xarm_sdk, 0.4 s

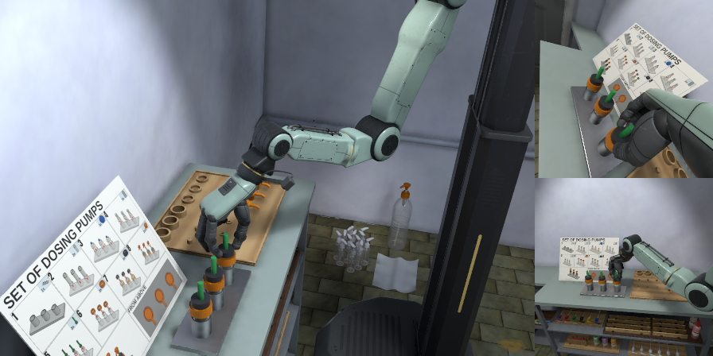R 506 450 111, -3 5 -100, 80 60 0, 29, tips 18 31 148, 31 78 150, 8 79 149, -13 52 68. Camera 267 1446 883, 13 -86 -50, -98 -17 4
arm.set_servo_cartesian([505.8, 449.6, 110.7, 179.8, -3.2, 126.6])
arm.set_gripper_position(211)
arm.move_thumb(18.0, 30.9, 148.3)
arm.move_index(30.8, 78.3, 149.6)
arm.move_middle(8.2, 79.0, 149.0)
arm.move_ring(-13.4, 51.8, 68.0)

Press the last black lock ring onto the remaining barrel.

arm.set_servo_cartesian([505.6, 449.5, 97.0, 179.8, -3.2, 126.6])
arm.set_gripper_position(99)
arm.move_thumb(23.0, 66.7, 136.3)
arm.move_index(27.8, 58.3, 143.6)
arm.move_middle(7.1, 63.0, 143.1)
arm.move_ring(-13.4, 51.1, 67.6)
